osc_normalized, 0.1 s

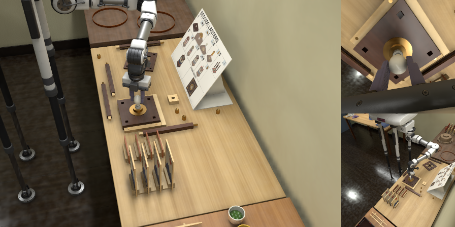R 486 -367 96, -1 -2 -100, 88 -47 0, 34. Base. Camera 297 -1649 1275, 18 69 -70, 97 -23 2

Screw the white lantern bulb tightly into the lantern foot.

[0.000, 0.000, 0.000, -0.001, -0.004, -0.321, 0.43, 0.000, 0.000, 0.000]
